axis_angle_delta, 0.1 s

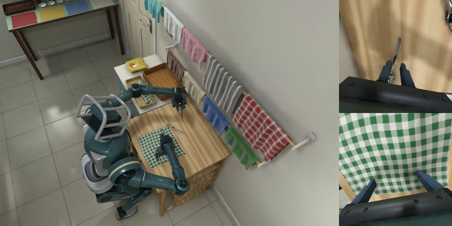R 355 -109 13, 0 1 -100, 100 0 0, 110. L 639 176 39, 14 -4 -99, -94 29 -15, 26. Base. Camera -7 -730 1510, 31 50 -81, 88 -48 3

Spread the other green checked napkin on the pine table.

right position: 0.0 -3.2 -0.3; rotation: -0.27 0.94 -0.20 0.9
left position: 0.1 0.0 -0.3
base: 0.0 0.0 0.0
